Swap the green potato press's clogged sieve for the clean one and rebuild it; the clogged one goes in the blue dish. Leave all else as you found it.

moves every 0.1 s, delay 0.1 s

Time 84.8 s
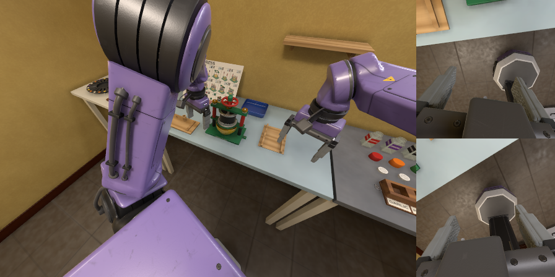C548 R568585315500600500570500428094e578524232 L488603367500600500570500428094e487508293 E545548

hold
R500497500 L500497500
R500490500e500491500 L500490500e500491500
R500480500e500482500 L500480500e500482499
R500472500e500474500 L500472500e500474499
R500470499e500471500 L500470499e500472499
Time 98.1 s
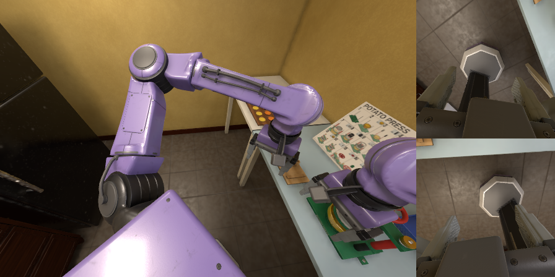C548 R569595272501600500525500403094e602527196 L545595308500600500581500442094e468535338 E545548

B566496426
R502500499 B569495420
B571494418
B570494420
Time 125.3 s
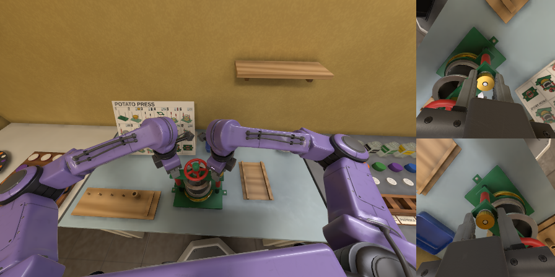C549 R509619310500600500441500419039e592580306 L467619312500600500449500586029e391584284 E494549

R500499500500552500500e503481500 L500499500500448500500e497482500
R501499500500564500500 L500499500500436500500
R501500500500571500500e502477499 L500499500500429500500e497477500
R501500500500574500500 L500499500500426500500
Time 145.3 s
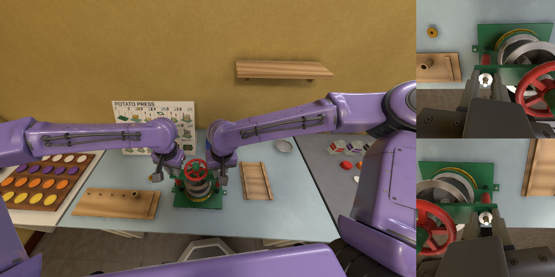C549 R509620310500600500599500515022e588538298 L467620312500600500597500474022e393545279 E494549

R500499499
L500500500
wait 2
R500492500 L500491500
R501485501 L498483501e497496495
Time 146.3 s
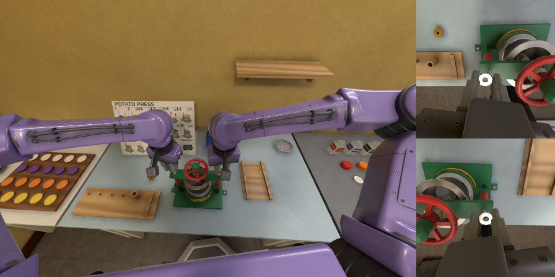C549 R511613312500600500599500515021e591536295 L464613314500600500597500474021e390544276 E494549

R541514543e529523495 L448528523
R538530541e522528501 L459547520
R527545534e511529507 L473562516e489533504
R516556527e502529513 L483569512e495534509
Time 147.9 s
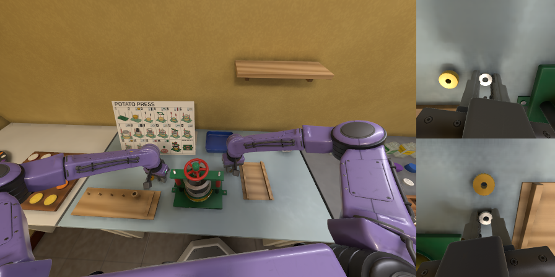C549 R528665338500600500599500515021e593567305 L442666326500600500597500474021e384572279 E494549

hold
hold
hold
hold
hold
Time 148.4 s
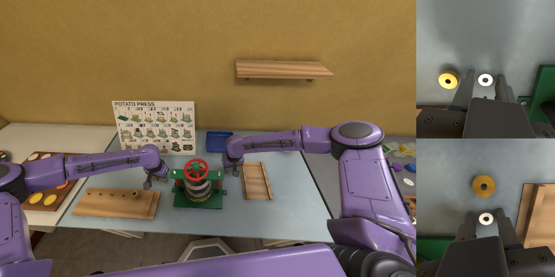C549 R528666338500600500599500515036e592567305 L442666326500600500597500474036e384572279 E494549

R500497499 L500493500500503500500
R500494499 L500485500500506500500
R500490500 L501472499500512500500
R500485500 L502463497500517500516
R500479500e506491496 L504459494500521500500e493485490
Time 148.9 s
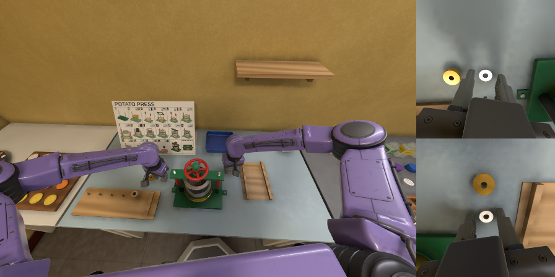C549 R528664338500600500599500515036e593566305 L442661326500600500594500467036e384570278 E494549

R500474499e508490494 L505460492500523500500e492488490
R501470497 L507462490500524500500
R502468495500500500514 L508463489500525500500
R503468490 L508464489500525500500
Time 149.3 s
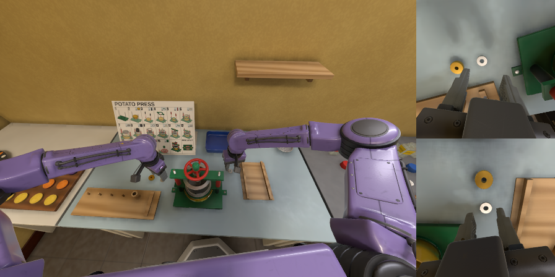C549 R528654337500600500599500515036e596562303 L444646323500600501581500441052e381564274 E494549

R504469487 L508464489499525500500
R506471482 L508464489499524500500
R506472480e516488486 L509464489500524500500e498489494
R507474478 L508464489500524501500e498489494
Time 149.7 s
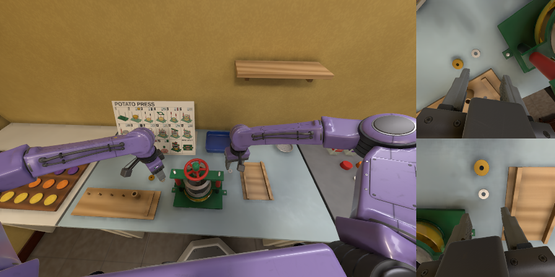C549 R530646333500600500599500515050e599557300 L446636320501600500564500423052e380561272 E494549

R507474477 L508464489500525501500e499490495
R507474477 L509465489500525501500e500489496
R507474477 L510467489500525500500
R507474477 L512471490500524500500
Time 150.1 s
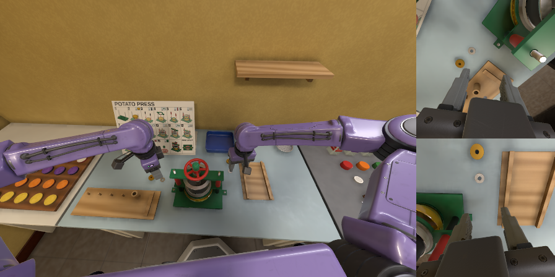C549 R532637326500600501599500515050e604554295 L449624316500600501541501409052e380557270 E494549

R507475477 L515475492499523500500
R507475477 L523480493499521500500
R507475477 L532484494499519500500
R507474478 L544490495500518500500e526492527
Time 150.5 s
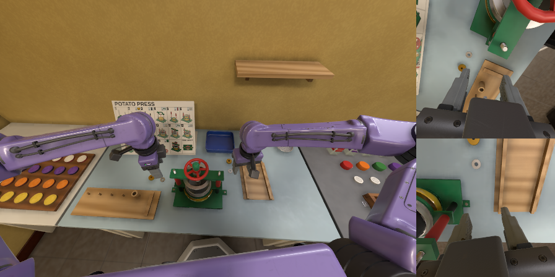C549 R534629318500600501599500515050e609550289 L454616314500600500516500401052e381554271 E494549

R507474478 L552497495500517500500e533494533
R507476479 L547507496500514500500e531501531
R507478480 L535516498500510500500
R506481482 L519522499
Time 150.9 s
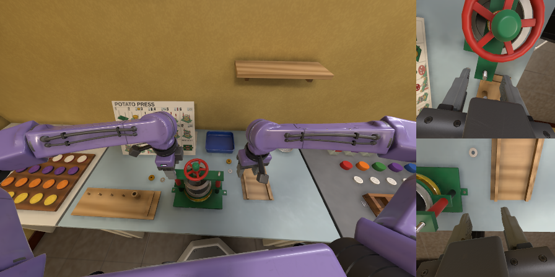C549 R536620310499600500599500515050e614548282 L470616312499600500497500400052e392552282 E494549

R504484485 L508524500
R502488489 L502520500
R501492493 L500514500
R501495496 L500507500
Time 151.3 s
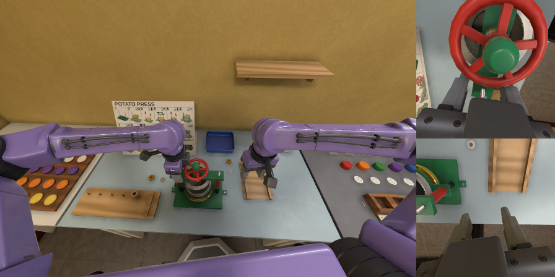C549 R538615307500600500599500515050e616547279 L473623312500600500495500400052e395554284 E494549

L500503500
hold
R500500500
L500500500500500500460
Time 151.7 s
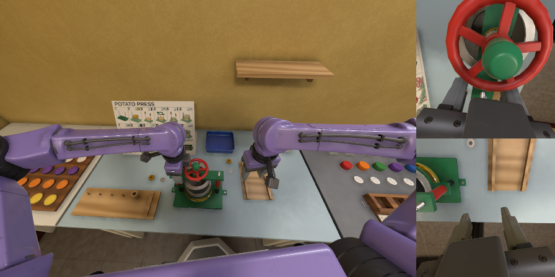C549 R538614306500600500599500515050e616546278 L473624312500600500495500400052e394555284 E494549

L500500500500500500460
L500500500500500500465
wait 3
L500493500
L500485500
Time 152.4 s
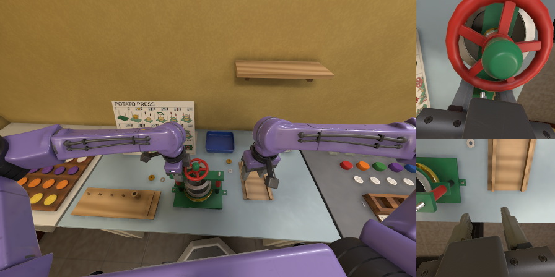C549 R538615306500600500599500515050e616546278 L473624312500600500495500400035e394555284 E494549

L500475500e499490496
L501468500
L500458499
L498452500
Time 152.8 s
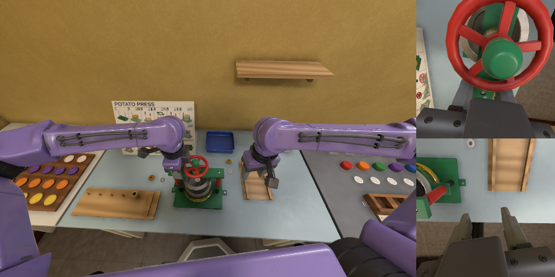C549 R538615306500600500599500515050e616546278 L473617312499600500495500400035e395552283 E494549

L484455500e487485482
L467465501
L450479502
R497499500 L439490502
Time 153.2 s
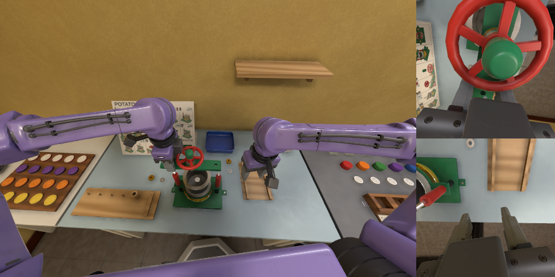C549 R538615306500600500599500515050e616546278 L467604312499600501495500400035e391547279 E494549

R490497500e495498507 L435497502
R481494501 L434499502
R465490503 L435500502
R450487505 L434500502e470525459
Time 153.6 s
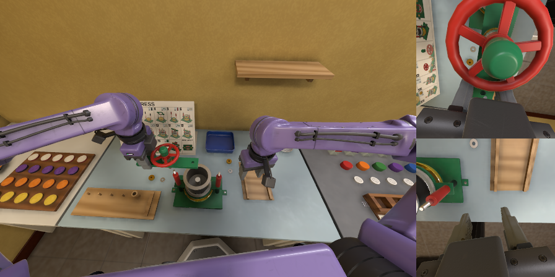C549 R535614306500600500599500515050e615546280 L447602313499600501495501400035e379550266 E494549

R436489506 L433500503e474525460
R429493506 L433500503
R426497506e430481534 L434500502
R427500506e430489530 L438500502
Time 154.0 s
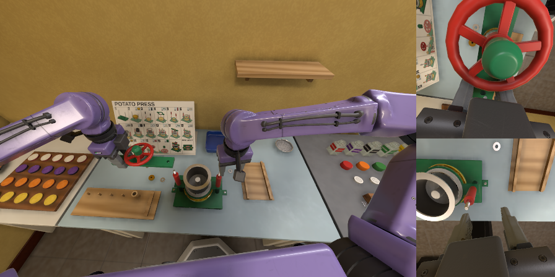C549 R515610308501600500599499515050e598536290 L426602314500600500495500400035e371558254 E494549

R430508506e432498527 L449499501
R436517505e437505523 L462499501
R453524504e453509518 L477499500
R472525503e471511513
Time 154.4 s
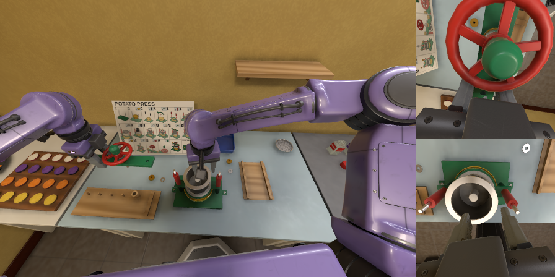C549 R491614311501600500599499515050e571534301 L409603315499600500495500400035e367563244 E494549

R489518502
R498510500
hold
L501498500500500498500
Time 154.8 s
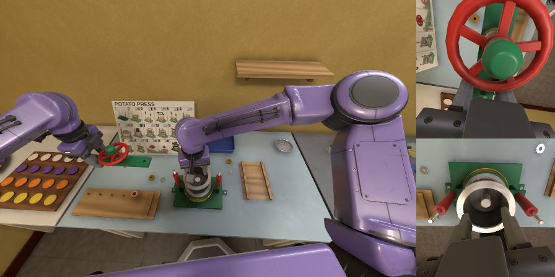C549 R488619311500600500599500515050e567536303 L408603315499600500495500400035e367563243 E494549

hold
hold
hold
hold
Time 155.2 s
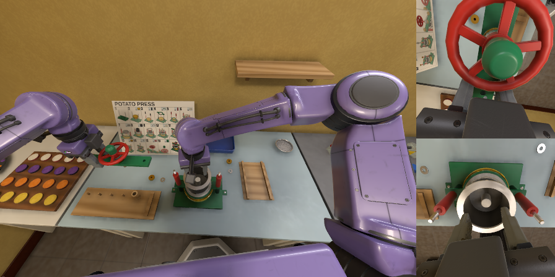C549 R488619311500600500599500515050e568536303 L408603315500600500495500400035e367563243 E494549

hold
R501499500 L502498499
hold
hold
hold
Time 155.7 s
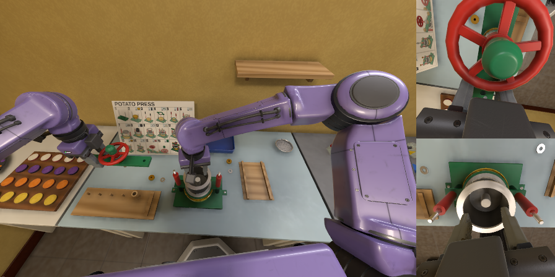C549 R488619311500600500599500515050e568536303 L408603315500600500495500400035e367563243 E494549

R501500499
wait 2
R500505499
R501512499
R501520499
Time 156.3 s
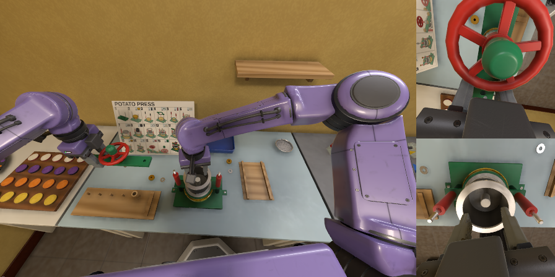C549 R488619311500600500599500515050e568536303 L408603315500600500495500400035e367563243 E494549

R501524500
R500525499e496514508
R500522500e497512507
R500517500
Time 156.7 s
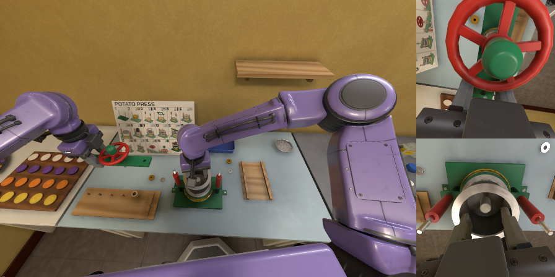C549 R488626311500600500599500515050e566539305 L408603315500600500495500400035e367563243 E494549

R501511500
hold
R500502499500500500514
hold
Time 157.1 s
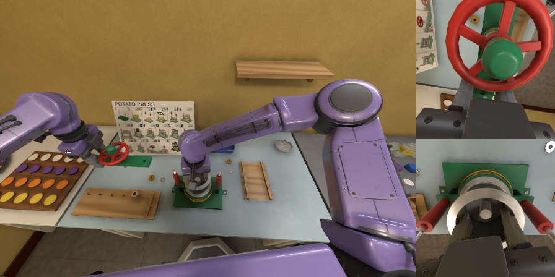C549 R489631311500600500599500515050e565542306 L408603315500600500495500400035e367563243 E494549

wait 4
R500499500
R501493499
R501484499
R501473499
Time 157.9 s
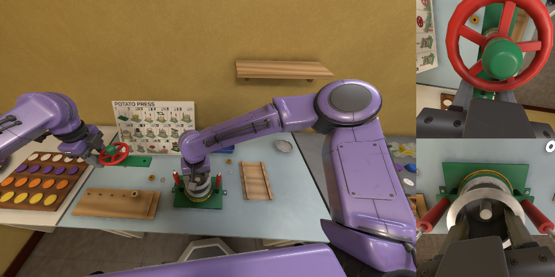C549 R488631311500600500599500515061e565542306 L408603315500600500495500400035e367563243 E494549

R501465499e509485491
R503459500e512484490
R506453500e515483488
R511446500e520479483
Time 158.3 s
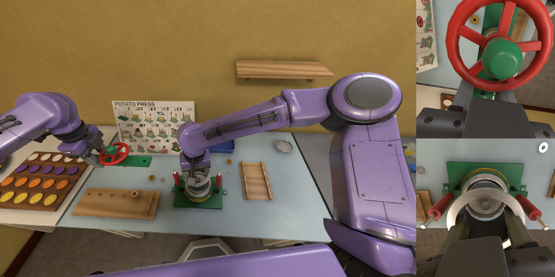C549 R489621311500600500599500515061e568537303 L408603315500600500495500400035e367563243 E494549

R518441499e525478480
R533449498e538483478
R548461497e550491477 L501497499
R562479498500500500500e561501475
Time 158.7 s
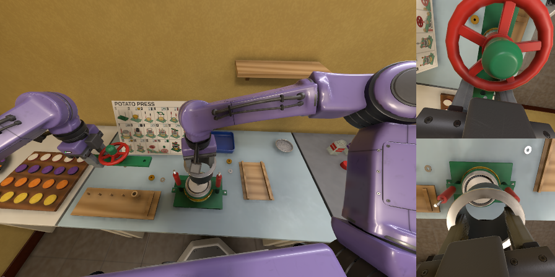C549 R494603311500600500599500515061e575530297 L408603315500600500495500400035e367563243 E494549

R569491498e565509473
R572500498e566518471
R571506498e564525470
R569516497e560533470
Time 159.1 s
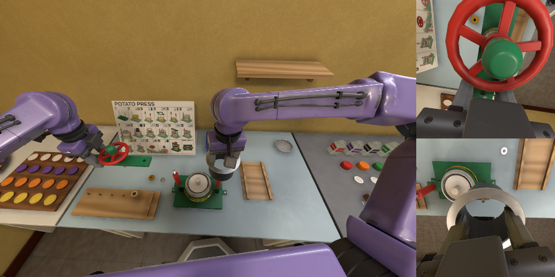C549 R514598310499600500599501515061e595532289 L408602315500600500495500400035e367563243 E494549

R566526497
R563535497
R561539498
R560541498
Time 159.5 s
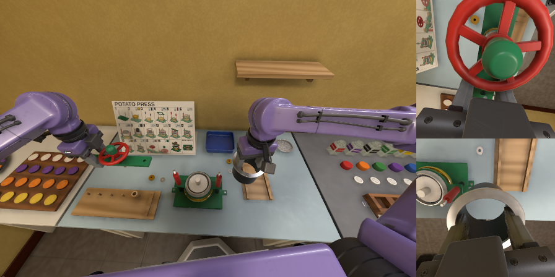C549 R535605310499600500599501515061e614544279 L408603315500600500495500400035e367563243 E494549

R559541498
R559541497
R559541497
R559541497
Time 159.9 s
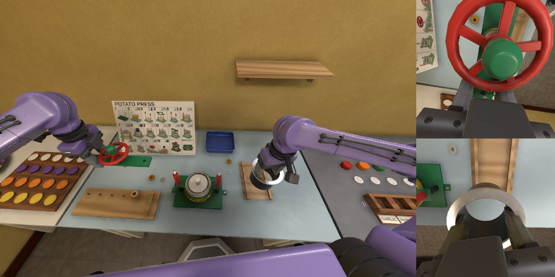C549 R554618309499600500599501515061e627561266 L408603315500600500495500400035e367563243 E494549

R560542497
R560542497e505551443
R559542497
R558541497
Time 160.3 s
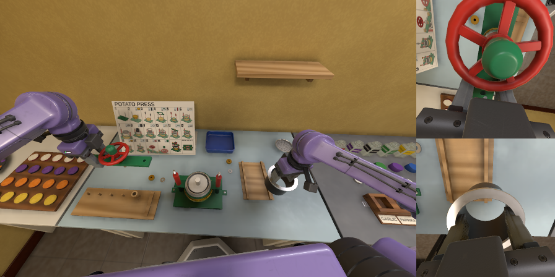C549 R575632309499600500599501516061e631584243 L408603315500600500495500400035e367563243 E494549

R554540497
R541535498
R526530498
R512519499
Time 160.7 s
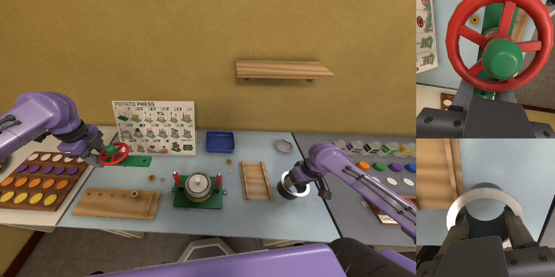C549 R591645308499600500599501515061e629591233 L408603315500600500495500400035e366563243 E494549

R504510499
hold
hold
hold
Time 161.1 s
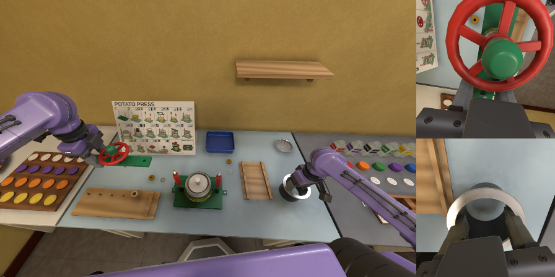C549 R593648308500600500599500515061e629592232 L408603315500600500495500400035e367563243 E494549

R500504499
R500508498
R500511498e498505498
R500511499
R500509500
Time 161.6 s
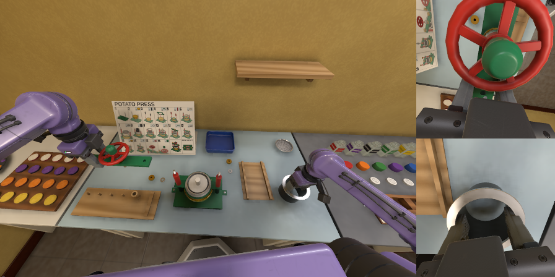C549 R593651308500600500599500515061e629592232 L408603315500600500495500400035e367563243 E494549

R500507500
hold
hold
hold
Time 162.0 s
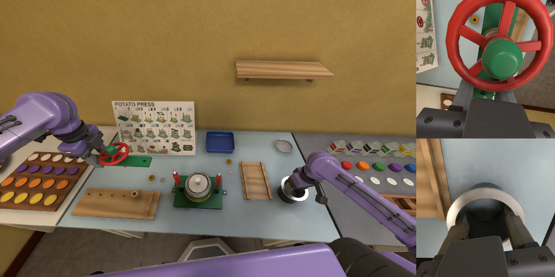C549 R593654308500600500599500515061e629593232 L408603315500600500495500400035e367563243 E494549

R500500499500500500490
hold
hold
hold
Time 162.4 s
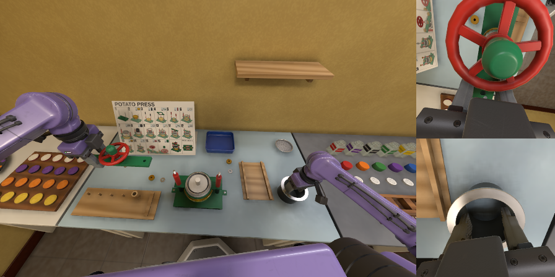C549 R593654308500600500599500515051e629593232 L408603315500600500495500400035e367563243 E494549

R501498500
R501492500
R501484500
R500474499
R496468499500500500491
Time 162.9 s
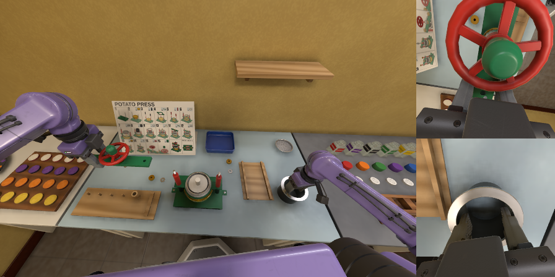C549 R593652308500600500599500515051e629593232 L408603315500600500495500400035e367563243 E494549

R483463500
R469462501
R453463501
R444465501
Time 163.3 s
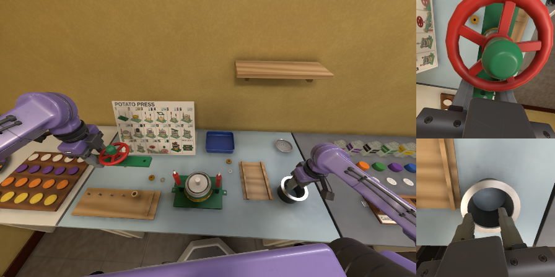C549 R587639308500600501599500515042e631587237 L408603315500600500495500400035e367563243 E494549

R439467501
R437468501
R437469501
R437469501
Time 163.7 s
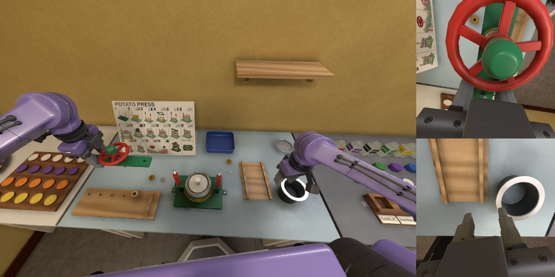C549 R571630308500600500599500516042e632577251 L408603315500600500495500400035e367563243 E494549

R437469501
R436469501
R436468502
R436469502
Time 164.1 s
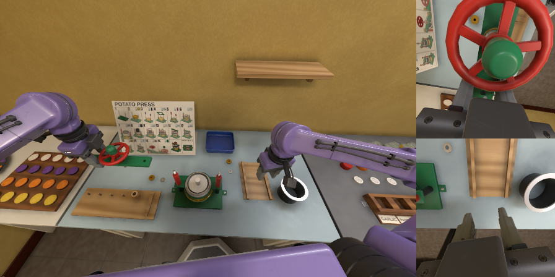C549 R548619309501600500599499515042e621554274 L408603315500600500495500400035e367563243 E494549

R435471502
R434476501e445460537
R432483502e441468536
R430490502e438476535
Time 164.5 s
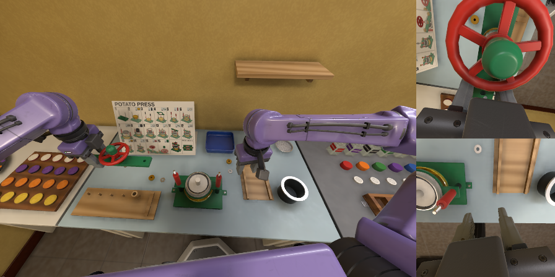C549 R527609310501600500599499515042e604539287 L408603315500600500495500400035e367563243 E494549

R429495502e435480532
R429500502e433486528
R432509502e435494525
R438521502e439504524
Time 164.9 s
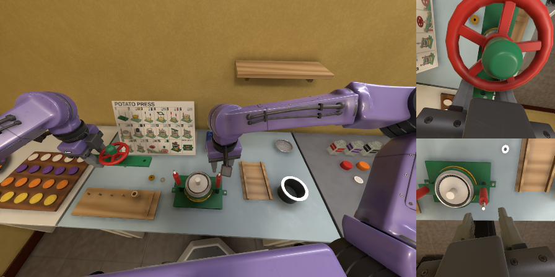C549 R505608310501600500599499515042e582533297 L408603315500600500495500400035e367563243 E494549

R452537502e450513522
R468548502e463520520
R483547502e477521516
R492538501e487519512
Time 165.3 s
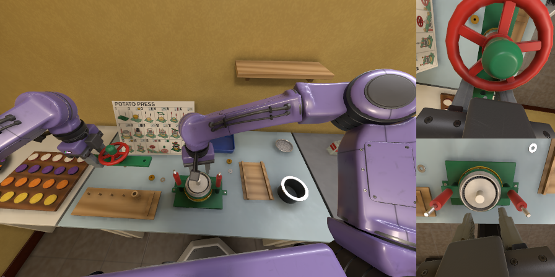C549 R491617310501600499599499516042e570536303 L408603315500600500495500400035e367563243 E494549

R497522501e494510506
Re498505503
R500503500
hold
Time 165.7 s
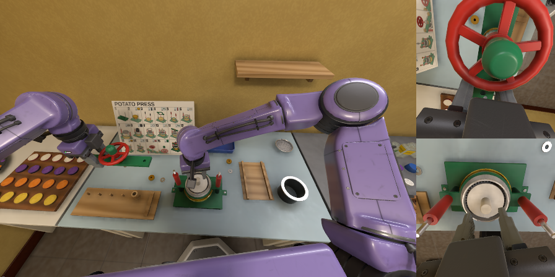C549 R488627311500600500599500515042e566541306 L408603315500600500495500400035e367563243 E494549

hold
hold
R501505500
R501510500
R501518500
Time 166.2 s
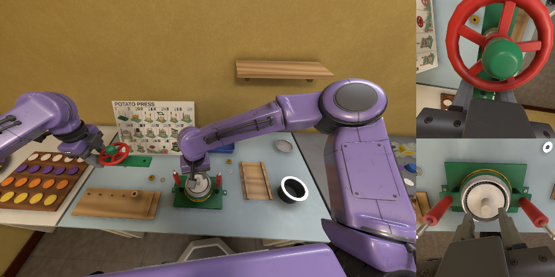C549 R488628311500600500599500515042e566541306 L408603315500600500495500400035e367563243 E494549

R500522500
R501522500
R500519500e497511505
R501514500
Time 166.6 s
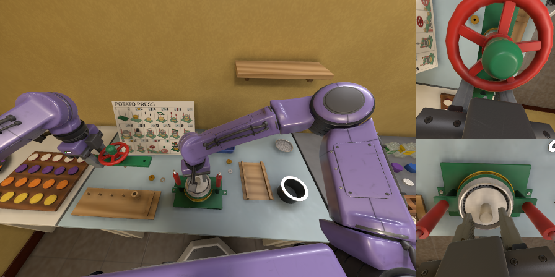C549 R488635311500600500599500516042e565544307 L408603315500600500495500400035e367563243 E494549

R501510500
hold
hold
R500500499
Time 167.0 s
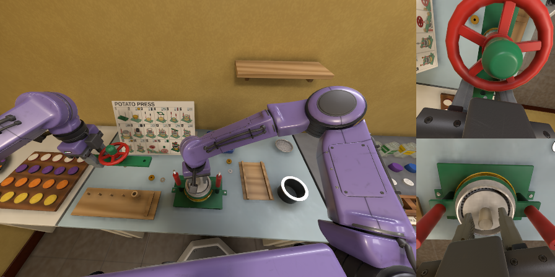C549 R489638311500600500599500515042e564546308 L408603315500600500495500400035e367563243 E494549

R500500499500500500468
hold
hold
hold
